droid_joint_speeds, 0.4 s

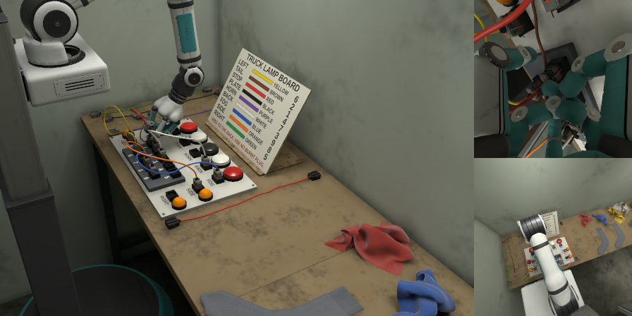R joints -6 59 115 18 40 72, 330 79 68, -54 14 -83, 6 -98 -20, 34, tips 0 -45 148, 25 -10 108, -4 -5 133, -11 21 143, 20 6 93. Torso joints 876. Base. Camera -132 -1307 894, 42 73 -54, 87 -49 1

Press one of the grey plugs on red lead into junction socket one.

[0.02, -0.16, 0.07, -0.01, 0.07, -0.01, 0.80, 0.000, 0.000, 0.000, 0.000, 0.000, 0.000, 0.000, 0.000, 0.000, 0.010, -0.007, 0.001, 0.000, 0.000, 0.000, 0.000, 0.000, 0.000, 0.000]
